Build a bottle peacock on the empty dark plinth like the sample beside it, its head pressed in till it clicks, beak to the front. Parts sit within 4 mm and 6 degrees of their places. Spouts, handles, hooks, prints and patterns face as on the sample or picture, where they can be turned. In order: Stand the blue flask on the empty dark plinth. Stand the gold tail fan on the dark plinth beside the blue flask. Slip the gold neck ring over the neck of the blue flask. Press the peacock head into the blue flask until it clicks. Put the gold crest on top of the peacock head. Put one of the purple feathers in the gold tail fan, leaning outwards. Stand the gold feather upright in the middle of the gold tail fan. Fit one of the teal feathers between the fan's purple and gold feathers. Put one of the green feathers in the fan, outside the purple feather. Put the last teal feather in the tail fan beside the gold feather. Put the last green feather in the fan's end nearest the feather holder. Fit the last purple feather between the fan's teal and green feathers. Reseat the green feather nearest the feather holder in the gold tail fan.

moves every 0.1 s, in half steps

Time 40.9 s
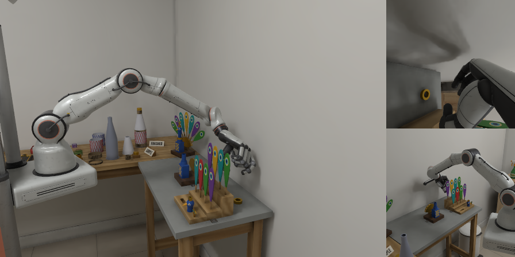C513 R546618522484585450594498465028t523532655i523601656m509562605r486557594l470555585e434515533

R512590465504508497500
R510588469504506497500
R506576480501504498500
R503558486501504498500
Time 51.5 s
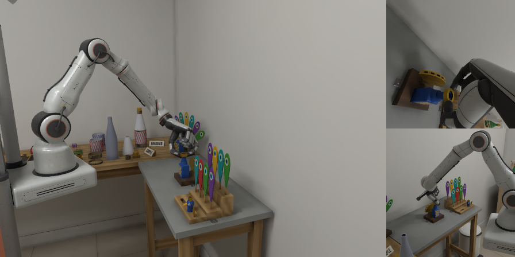C513 R488611571504586450600497503018t524539655i525592657m509564590r486561580l468559573e396486543

R499508497t501506498i501494497r499500499
R499508497t501505499i500496498
R499510497
R498510499
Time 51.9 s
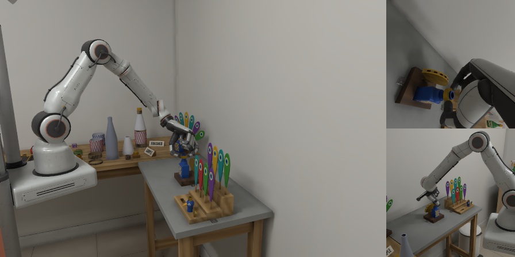C513 R488614571502586450600499503018t524539655i524592656m509564590r485561580l469559573e398487544

R498508499t500505498
R498508499
R498510499
R499510497
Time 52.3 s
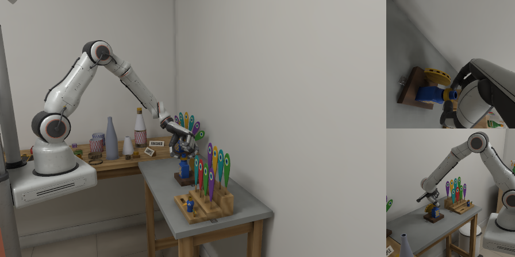C513 R488616571502587450600499503018t524539655i524592656m509564590r485561580l469559573e399488545

R499508497
R499504497
R498502499
hold
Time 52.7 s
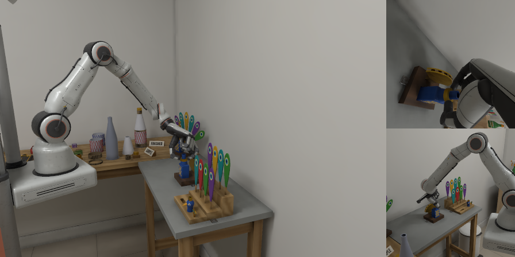C513 R488617571502587450600499503018t524539655i524592656m509564590r485561580l469559573e399488545

hold
hold
Rt500502499i500498499
R499496497t499500500i500499500l500500501
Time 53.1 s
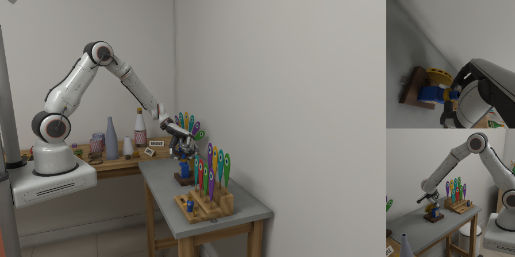C513 R488617571502587450600499503018t524539655i524593656m509564590r485561580l469559573e399488545

Rt500499500i500501500l500500501
R499494497t500498500i500502500l501500500
Rt500498500i500502500l501500500
R500494500t500497500i500503500
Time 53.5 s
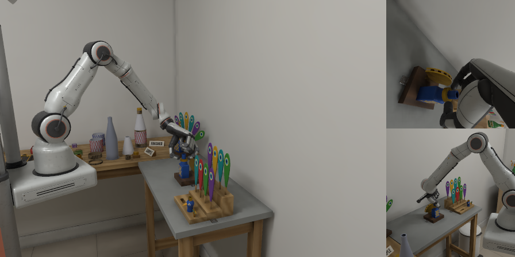C513 R488617571502587450600499503022t524537655i524595657m509564590r485561580l469559573e399488545

R500492500t499496500i499505500m500498506r500497504l500499502
R498488499m500499508r501496505l501497507
R499484497m500500508r500498509l501499505
R499478497m500500508r500499507l501500503
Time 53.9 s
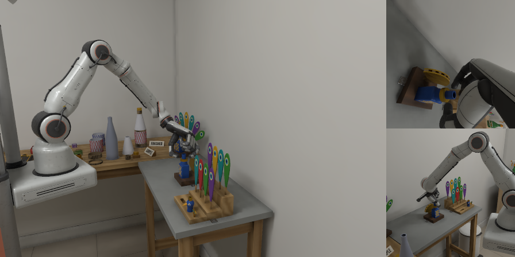C513 R488614571502587450600499503027t523533655i523599657m509563598r486558587l469557579e398487544

R499470497m500499507r500500506l501500502
R498466499m500499506l501500502
R500466500r500500503l500500502
R500470500l500500502
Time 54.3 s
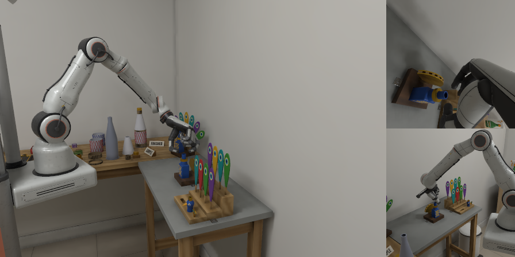C513 R488607571502587450600499503027t523533655i523599657m509562605r486557592l469557581e395485542

R499480497r500500502l500500502
R499486497l501500502
hold
Rl501499501
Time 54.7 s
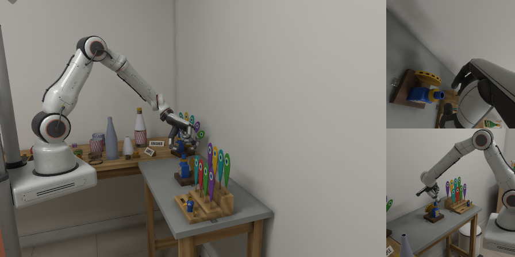C513 R488605571502587450600499503027t523533655i523600657m509562605r486557594l470556583e394484541

hold
Rl500499501
hold
Rt501497505i500506507m500500506
Rt501485517i501521519m499502529
Rt502466521i506537520m498531558
Rt501459514i506535512m500576562
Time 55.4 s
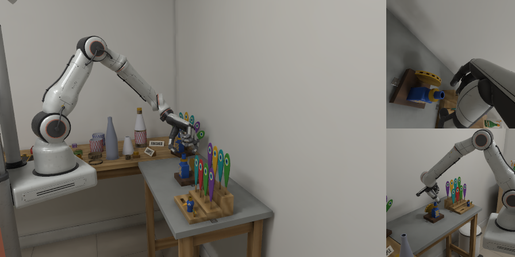C513 R488605571502587450600499503057t524516672i525623676m507566639r486557594l469555584e394484541

Rt499470504i508524502m501574540
Rt497486499i506510499m502554512
Rt497494499i504505499m501523501
Rm501510499
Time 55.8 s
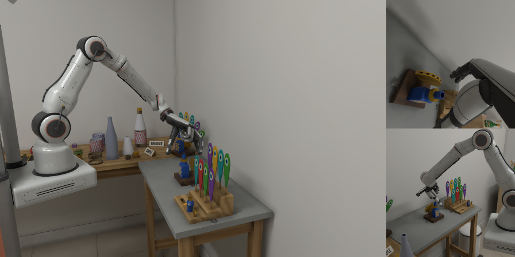C513 R488605571502587450600499503136t523486676i533647678m508643679r486557594l469555584e394484541

hold
R500492496t500509501i500495500m500494499
R502484492499500497500t500516502i500489501m500488500
R505468482498498490500t500517501i500490500m500487500
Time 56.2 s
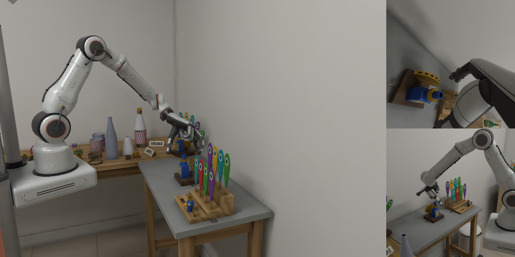C513 R488604570503586450600499503127t522493676i533640680m509643678r486557594l469555584e394483540

R510448473499498486500t500513500m500487500
R513430464498498483500t500511500i500494499m500488500
R516420457495498479500t500513500i500490499m500488500
R518414453496496478500t499514500i500490499m500488500
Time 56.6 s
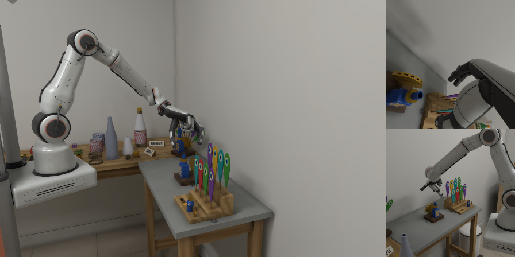C513 R492589563515584448599485505096t522510677i533629678m509626678r486557594l469555584e387478533

R520412454496496478500t500511500i501489500m500488500
R522412455495496475500t500509500i501488500m500488500l501500500
R528414456495494475500t500508500i500487500m500488500
R531414458495492475500t500508500i500488500m500488500
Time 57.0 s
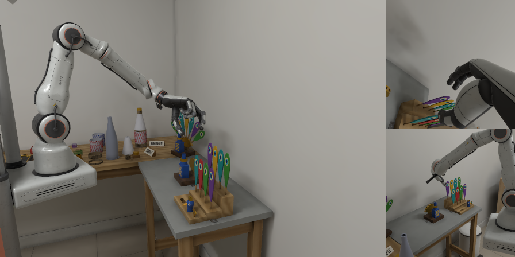C513 R498570553532579447594468510067t522523677i534614678m509611678r486557594l470556584e378473523

R533416459496492473500t500508500i500488500m500488500
R536416462496488473500t500509500i500488500m500495500
R537416465496486473500t500507500i500495500m500495500
R536414467497484471500t500503500i500495500m500497500
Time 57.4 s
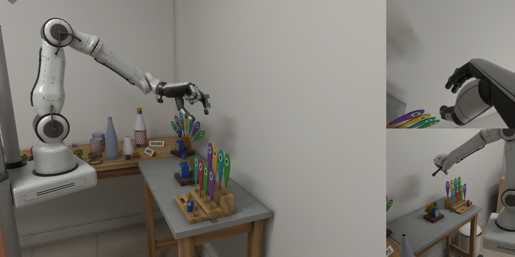C513 R507551545551569449585451519045t521534677i534600678m509601678r486557594l470556584e371471515

R535416469497480471500t500499500i500499500m500499500
R533418472496476473500t501509498i499494499m500496499r500500498l500500499
R529424475497472476500t500502500i500499500m500499500r500499500l500500501
R524436481498472478500t500508498i500496499m500496499r500500499l500500499
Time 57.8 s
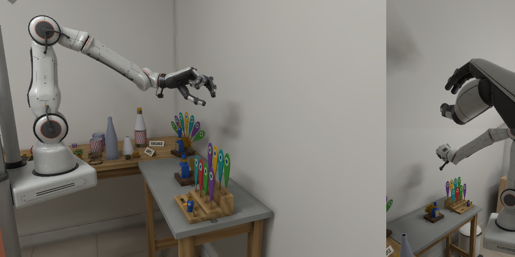C513 R516533540572556458569437534036t522539676i533596677m509596677r486557593l470556584e363470509

R517450484498472483500t499497501i500501501m500501501r500500501l500500501
R513464489496472486500
R507478490496472491500
R504488493497472494500
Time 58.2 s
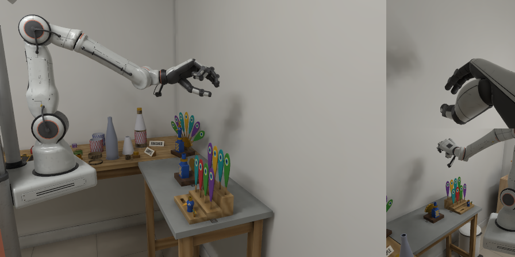C513 R519524538583548471556432547039t521537677i533597678m509597678r486557594l469556585e358470507

R502496492496474498500
R498508492495474502500
R496514491496474503500
R492526489494474506500
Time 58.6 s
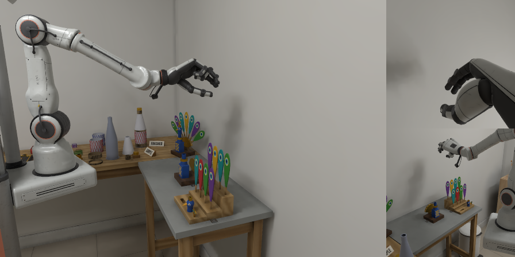C513 R519524537588546486545434560039t521536677i533597678m509597678r486557594l469556585e357470507

R489538487493474510500
R486548484491472513500
R483560477491472518500
R477572470491474522500
